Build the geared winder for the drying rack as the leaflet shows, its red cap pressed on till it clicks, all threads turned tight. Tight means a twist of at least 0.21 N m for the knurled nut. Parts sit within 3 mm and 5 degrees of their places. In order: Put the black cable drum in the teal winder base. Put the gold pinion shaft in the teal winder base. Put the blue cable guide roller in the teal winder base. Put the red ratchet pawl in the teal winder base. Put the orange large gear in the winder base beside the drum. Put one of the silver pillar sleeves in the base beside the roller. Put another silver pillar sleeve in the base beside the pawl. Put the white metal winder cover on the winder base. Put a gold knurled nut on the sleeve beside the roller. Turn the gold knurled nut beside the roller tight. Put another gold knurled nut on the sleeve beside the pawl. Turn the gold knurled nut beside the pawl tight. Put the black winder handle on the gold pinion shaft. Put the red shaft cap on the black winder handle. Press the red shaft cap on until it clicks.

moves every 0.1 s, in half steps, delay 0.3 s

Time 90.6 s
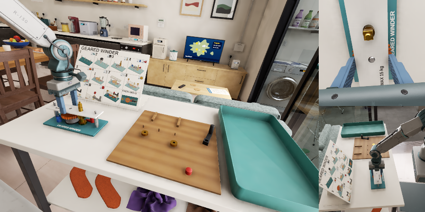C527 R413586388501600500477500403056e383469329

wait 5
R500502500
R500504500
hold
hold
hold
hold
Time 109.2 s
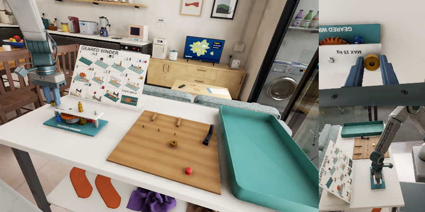C527 R395583391499600500404499528027e422463333

R500500500500616500500
R500500500500616500500
R500500500500618500500
R500500500498618499500
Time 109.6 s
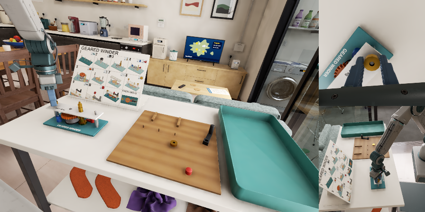C527 R395583391499600500457500590027e414462331

R500500500498618499500
R500500500500618500500
R500500500500618500500e458504493
R500500500500616500500
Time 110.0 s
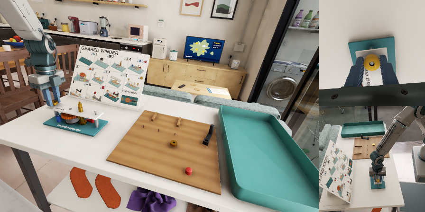C527 R395583392500600500538500593027e407462330

R500500500500616500500
R500500500500618500500
R500500500500618500500
R500500500500618500500e456512494
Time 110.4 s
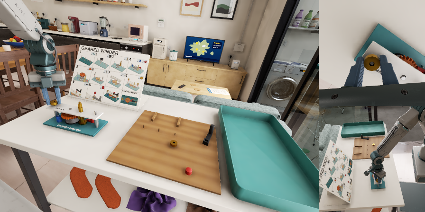C527 R395583392500600500594500534027e399463328

R500500500500618500500
R500500500500618500500
R500500500500616500500
R500500500500616500500
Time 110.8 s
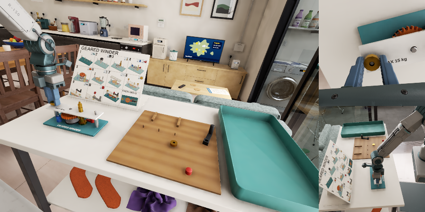C527 R395583392500600500588500452027e391464327

R500500500500618500500e452520494
R500500500500618500500
R500500500498618499500
R500500500500618500500
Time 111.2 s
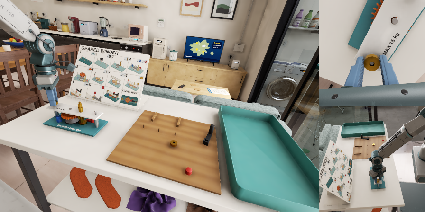C527 R395583392500600500524500403027e383467326

R500500500500618500500
R500500500500616500500e452532494
R500500500501616498500
R500500500501610498500
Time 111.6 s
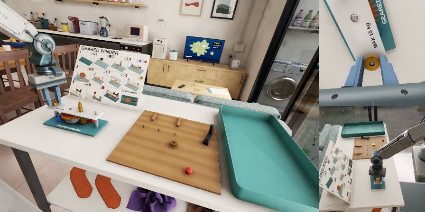C527 R396583391500600500443500418027e373472325

R500500500500572500500
R500502500500522500510
R500502500500458500500
R500500500500410500500
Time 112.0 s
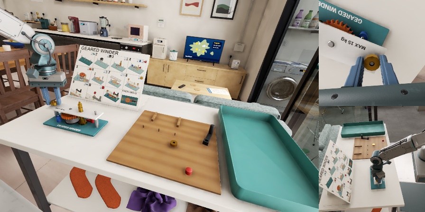C527 R395583391500600500402500482027e364478324

R502498501500386500500
R502500501500382500500e539472505
R500500500500382500500
R500500500500384500500
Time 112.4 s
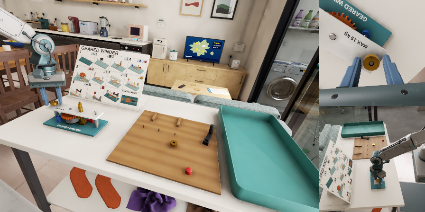C527 R395584391500600500414500449037e367476324

R501498498500384500500
R500500500500382500500
R500500500500382500500
R500500500500382500500e538484506
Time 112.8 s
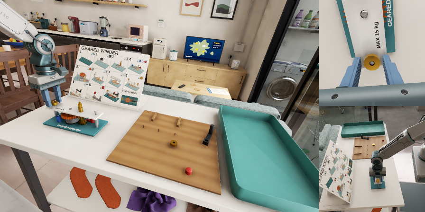C527 R395584392500600500481500402037e375471325

R501498498500384500500
R500500500500384500500
R500500500498382499500
R500500500498382499500
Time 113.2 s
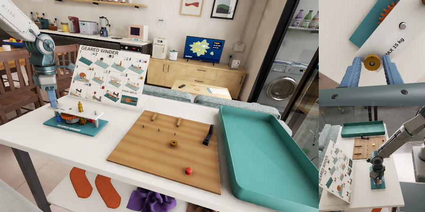C527 R395584392500600500560500420037e384466326

R500500500500384500500
R501498498499384502500e536492505
R501498498499382502500
R500500500500382500500
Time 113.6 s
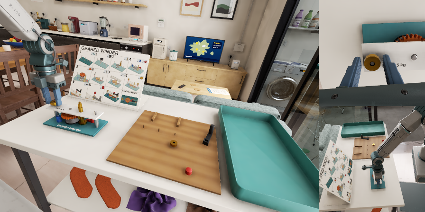C527 R395584392501600500600499492037e393464328

R502500501500384500500
R500500500500384500500
R500500500500382500500
R500500500500382500500
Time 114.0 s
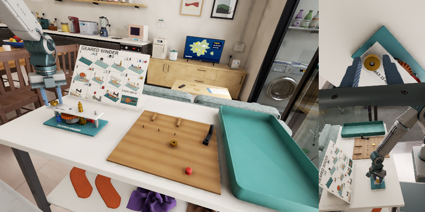C527 R395584392500600500573500568037e401463329

R501500498500384500500e531500506
R500500500500384500500
R500500500500382500500
R500500500500382500500
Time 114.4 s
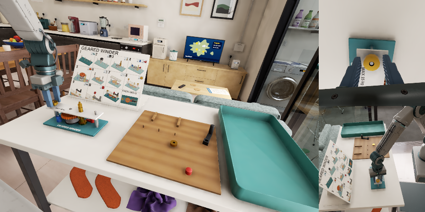C527 R395583392500600500498500600037e409462330

R501500498500384500500
R501500498500384500500
R500500500499382502500
R500500500499390502500e532508507
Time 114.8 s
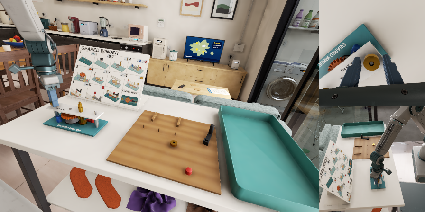C527 R395583392500600500424500565037e416463332

R500500500500430500500
R500498500500472500478
hold
hold
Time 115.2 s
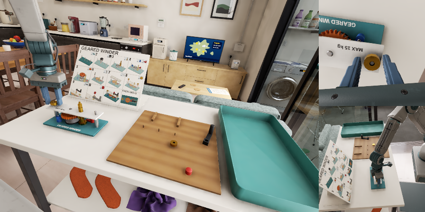C527 R395583392499600500400499493037e424464333

R500500500
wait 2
R500500500500546500500
R500500500500594500500
R500500500501616498500
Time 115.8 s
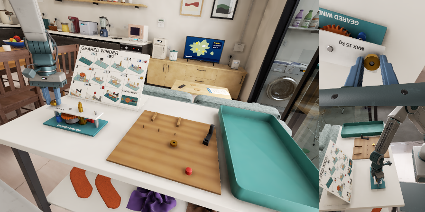C527 R395583391499600500401499487027e425464334

R500500500501618498500
R500500500500618500500
R500500500500618500500
R500500500500616500500e456496492
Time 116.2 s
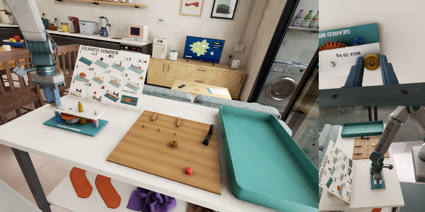C527 R395583391499600500408500539027e420463333

R500500500500616500500
R500500500500618500500
R500500500500618500500
R500500500500618500500
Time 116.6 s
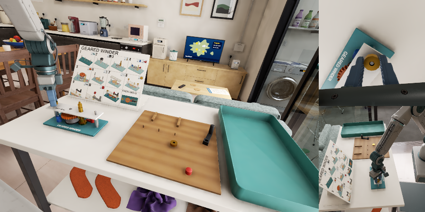C527 R395583391499600500467500594027e412462331

R500500500500616500500
R500502500500616500500
R500502500500618500500e455506493
R500502500500618500500
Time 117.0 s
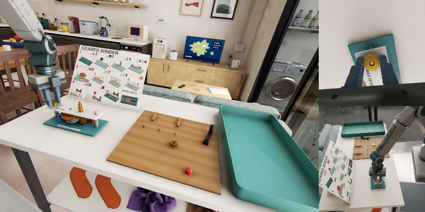C527 R395584391500600500548500588027e405462330

R500502500500618500500
R500502500500616500500
R500502500500616500500
R500502500500618500500
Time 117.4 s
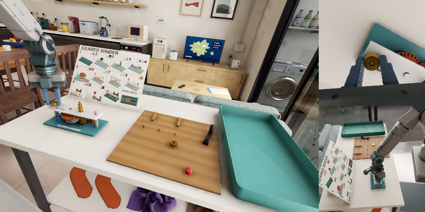C527 R395584392500600500597500523027e396463328

R500502500500618500500e454516495
R500502500500618500500
R500502500500618500500
R500502500500618500500
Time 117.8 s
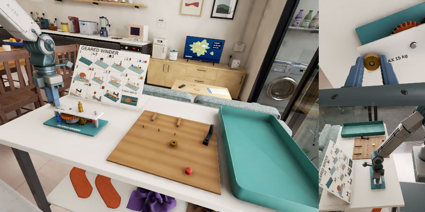C527 R395584392500600500582500443027e389465327

R500502500500616500500
R500502500500616500500e452526494
R500502500500618500500
R500502500500618500500
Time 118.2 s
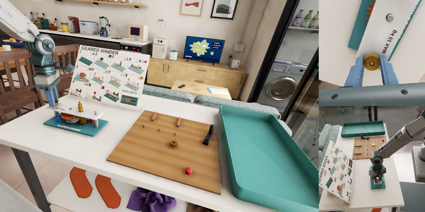C527 R395584392500600500512500401027e380468326

R500502500500618500500
R500502500500618500500
R500502500500610500500e457534497
R500502500500570500500
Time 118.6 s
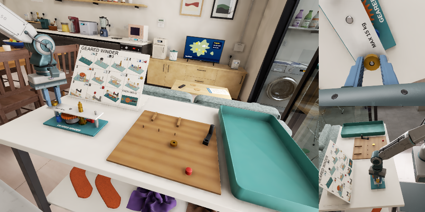C527 R395584391500600500435500424027e371474325

R500502500500520500510
R500502500500458500500
R500500500500410500500
R502498501500386500500
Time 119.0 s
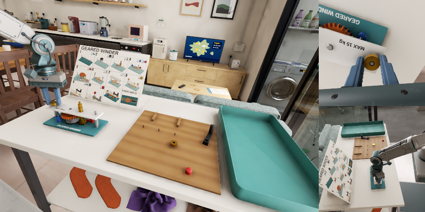C527 R395584391500600500401500486027e363479324

R503498500500382500500
R500500500500382500500e539474505
R500500500500382500500
R500500500500384500500
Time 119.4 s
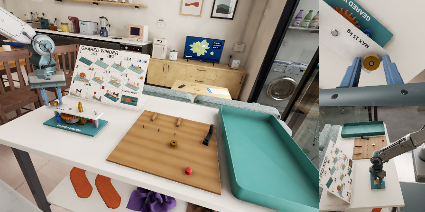C527 R395584392500600500420500440037e368475324

R501500498500384500500
R501500498500382500500
R500498500500382500500
R500498500500382500500e538486506
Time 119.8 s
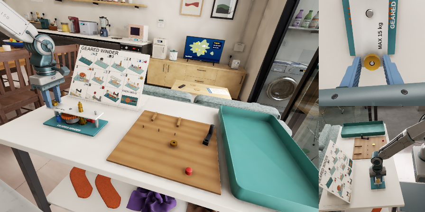C527 R395584392500600500491500400037e377470326

R500500500500384500500
R500500500498384499500
R502500501500384500500
R501500498499382502500
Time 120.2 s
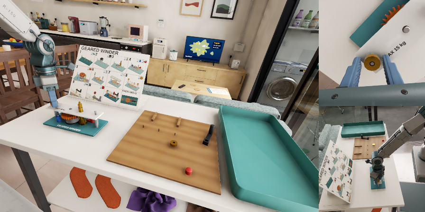C527 R395584392500600500568500427037e386466327

R501500498500382500500
R500498500500382500500
R500500500500384500500e532498504
R500500500500384500500
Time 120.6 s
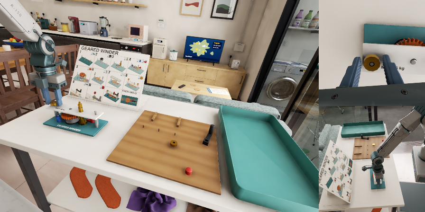C527 R395584391500600500600500502037e395464328

R500500500500382500500
R500498500500382500500
R500500500500384500500
R500500500500384500500
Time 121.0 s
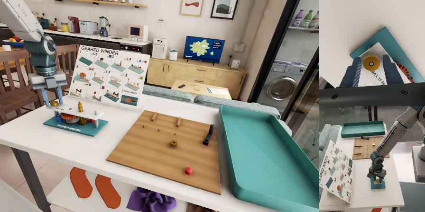C527 R395584392500600500566500575037e402463329

R501500498500384500500
R501500498500382500500
R500500500500382500500e530502507
R500500500500382500500
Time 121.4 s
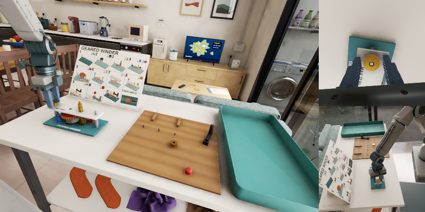C527 R395584392500600500488500599037e410462331

R500500500500384500500
R501500498500384500500
R500500500500390500500
R500500500500428500500
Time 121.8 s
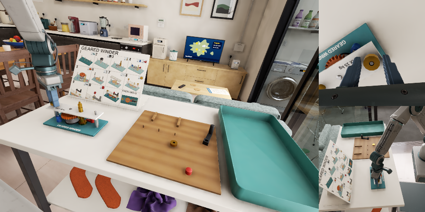C527 R395584392500600500418500557037e417463332

R500500500500472500478
hold
hold
hold
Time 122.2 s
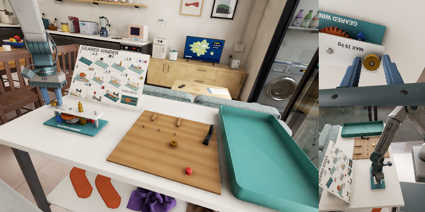C527 R395584392500600500401500489037e425464334

hold
hold
R500500500500550500500
R500500500500598500500
R500500500500622500500e456492492
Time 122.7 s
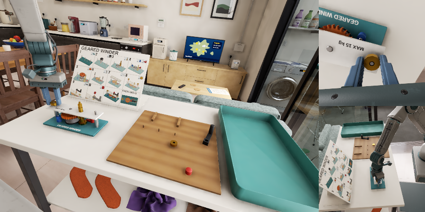C527 R395584392500600500401500487027e425464334

R500500500500622500500
R500500500500622500500
R500500500500624500500
R500500500500624500500
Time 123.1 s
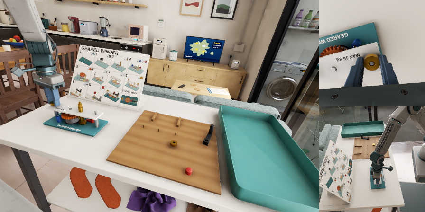C527 R395584392500600500414500551027e420463333

R500500500500624500500e456498492
R500500500500622500500
R500500500500622500500
R500500500500622500500
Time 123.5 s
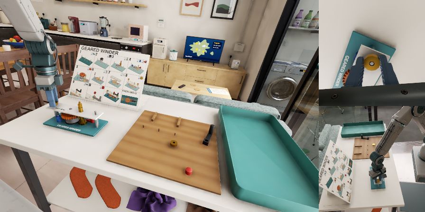C527 R395584391500600500484500599027e412462331

R500500500500624500500
R500500500498624499500
R500500500498624499500e453508492
R500500500501622498500
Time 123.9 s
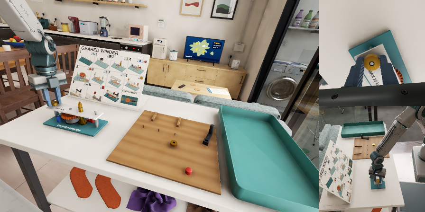C527 R395584391499600500566500575027e404462330

R500500500501622498500
R500500500500624500500
R500500500500624500500
R500500500500622500500e452516494
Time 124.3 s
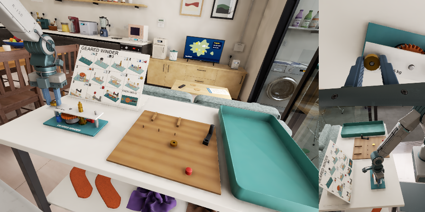C527 R395584391500600500600500498027e395464328

R500500500500622500500
R500500500500624500500
R500500500500624500500
R500500500498622499500
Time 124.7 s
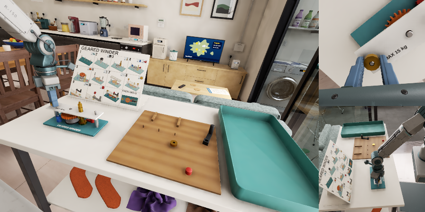C527 R395584391500600500562500421027e386466327

R500500500498622499500e448528495
R500500500500624500500
R500500500501624498500
R500500500501624498500
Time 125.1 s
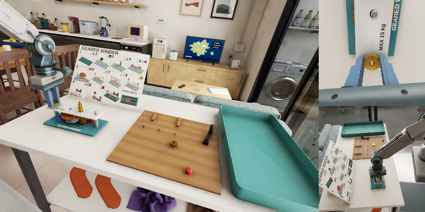C527 R395584392500600500479500402027e377470326

R500500500500622500500
R500500500500622500500e452540496
R500500500500616500500
R500500500500576497500
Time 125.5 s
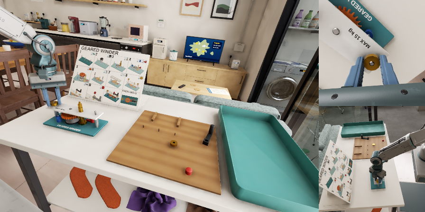C527 R395584392500600500411500454027e368476324

R500500500498522499510
R500500500500458500500
R500500500500410500500
R501500498500386500500
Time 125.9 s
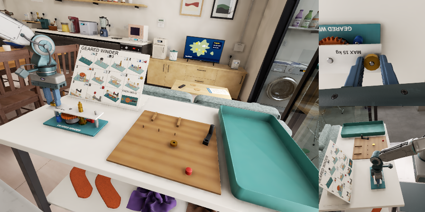C527 R396584392501600500402501518027e360483324

R501500498500382500500
R500500500500382500500e539472505
R500500500500382500500
R500500500500382500500
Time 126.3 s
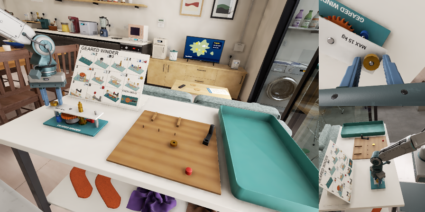C527 R395584392500600500410500457037e365478324

R503498500500384500500
R503498500500384500500
R500500500499382502500e541482506
R500500500499382502500
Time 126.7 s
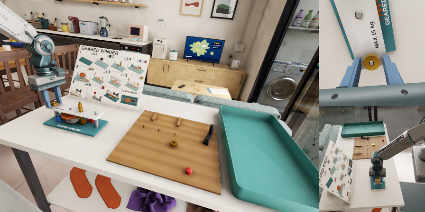C527 R395584392501600500472500404037e374472325

R500500500500382500500
R500498500500384500500
R500500500500384500500
R500500500500384500500
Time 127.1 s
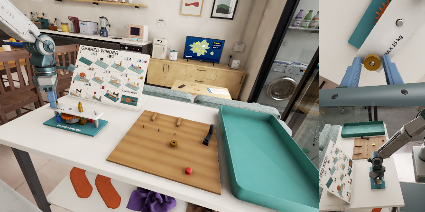C527 R395584392500600500552500415037e383468326

R501500498500382500500
R501500498500382500500e535492507
R500500500500382500500
R500500500500384500500
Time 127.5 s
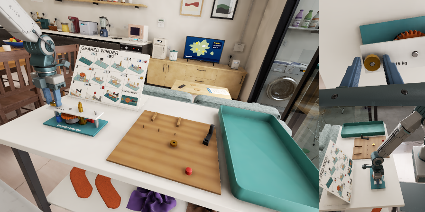C527 R395584392500600500598500481037e392465328

R500498500500384500500
R500498500498382499500
R500500500498382499500
R500500500499384502500e532500507
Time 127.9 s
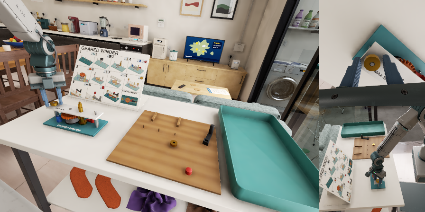C527 R395584392500600500580500561037e399463329

R503500500499384502500
R501500498500382500500
R500500500500382500500
R500500500500384500500
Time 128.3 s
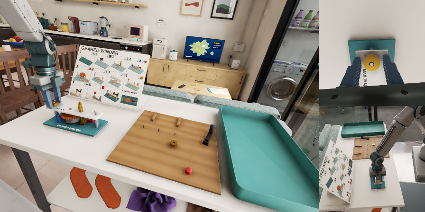C527 R395584392500600500508500600037e407463330

R500500500500384500500
R500500500499382502500
R500500500499390502500
R502500501500430500500
